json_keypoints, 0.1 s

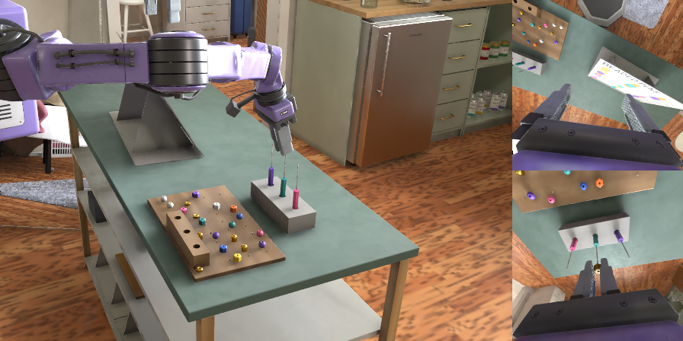R 626 -355 172, 29 -7 -96, 23 97 0, 14. L 562 43 402, 0 0 -100, 0 100 0, 94. Base. Camera -214 -1242 721, 58 68 -45, 77 -64 4
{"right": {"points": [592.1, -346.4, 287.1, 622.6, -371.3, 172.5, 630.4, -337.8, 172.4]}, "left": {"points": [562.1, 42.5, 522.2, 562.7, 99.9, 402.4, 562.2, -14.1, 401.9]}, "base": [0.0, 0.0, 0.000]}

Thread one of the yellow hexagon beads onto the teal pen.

{"right": {"points": [591.1, -346.5, 273.2, 622.2, -369.3, 158.6, 629.0, -340.1, 158.6]}, "left": {"points": [561.7, 42.4, 522.0, 562.2, 100.0, 402.2, 561.7, -14.0, 401.7]}, "base": [0.1, 0.0, 0.000]}
